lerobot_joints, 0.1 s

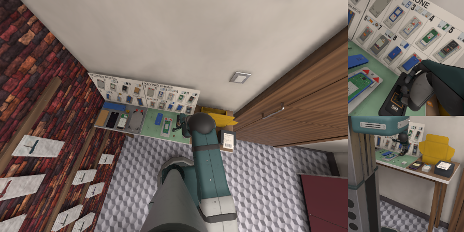R joints -92 77 99 -45 16, 20 554 57, -17 21 -96, 19 97 17, 4, tips 18 33 107, 19 59 109, 6 45 63. Torso joints 882. Base. Head 85 69. Camera -55 229 988, 3 36 -93, 100 -8 0
{"j1.pos": -91.7, "j2.pos": 76.9, "j3.pos": 99.4, "j4.pos": -44.7, "j5.pos": 16.1, "grip.pos": 4, "thumb_x.pos": 17.9, "thumb_y.pos": 32.6, "thumb_z.pos": 106.7, "index_x.pos": 18.7, "index_y.pos": 58.7, "index_z.pos": 108.5, "middle_x.pos": 6.4, "middle_y.pos": 44.6, "middle_z.pos": 62.5, "t1.pos": 882.1, "forward.pos": 0.0, "left.pos": 0.0, "turn_left.pos": 0.0, "pan.pos": 85.3, "tilt.pos": 68.7}

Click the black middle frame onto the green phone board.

{"j1.pos": -91.3, "j2.pos": 77.4, "j3.pos": 103.1, "j4.pos": -54.0, "j5.pos": 14.6, "grip.pos": 0, "thumb_x.pos": 18.6, "thumb_y.pos": 36.2, "thumb_z.pos": 104.5, "index_x.pos": 19.6, "index_y.pos": 52.7, "index_z.pos": 105.5, "middle_x.pos": 6.4, "middle_y.pos": 44.6, "middle_z.pos": 62.4, "t1.pos": 882.1, "forward.pos": 0.1, "left.pos": 0.0, "turn_left.pos": 0.0, "pan.pos": 85.2, "tilt.pos": 68.7}
